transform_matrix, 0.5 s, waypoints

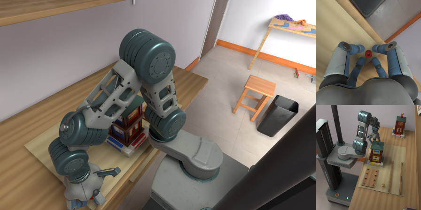R 298 324 27, 0 0 -100, -6 100 0, 37, tips 0 -28 158, 28 0 158, 0 28 157, -28 0 157. Base. Camera 31 381 655, 40 -61 -68, -80 -60 8
matrix: -0.998 -0.065 0.002 0.298 -0.065 0.998 -0.002 0.324 -0.002 -0.002 -1.000 0.027; gripper: 0.037; thumb: 0.000 -0.028 0.158; index: 0.028 0.000 0.158; middle: 0.000 0.028 0.157; ring: -0.028 0.000 0.157
base: 0.000 0.000 0.000

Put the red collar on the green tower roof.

matrix: -0.998 -0.065 0.002 0.299 -0.065 0.998 0.000 0.324 -0.002 -0.001 -1.000 0.027; gripper: 0.022; thumb: 0.000 -0.020 0.158; index: 0.021 0.000 0.158; middle: 0.000 0.020 0.157; ring: -0.021 0.000 0.158
